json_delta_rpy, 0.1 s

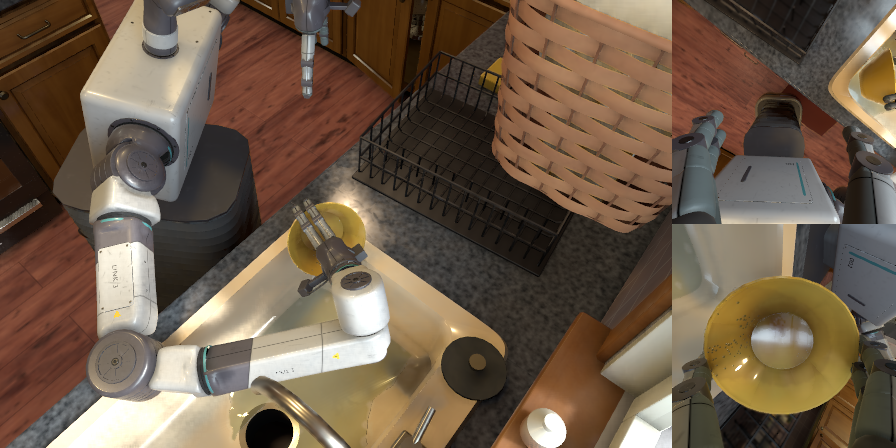R 467 -294 234, -33 78 -53, -57 28 77, 126, tips 0 -82 141, 12 80 143, -12 76 145. L 414 -38 430, 0 0 -100, 0 -100 0, 126, tips 0 75 145, 12 -74 147, -12 -74 147. Camera 551 -827 1050, -7 57 -82, 99 12 0

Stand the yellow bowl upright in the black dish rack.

{"right": {"position": {"x": 3.2, "y": 11.7, "z": 7.1}, "rotation": {"roll": -3.9, "pitch": -1.7, "yaw": 0.4}}}
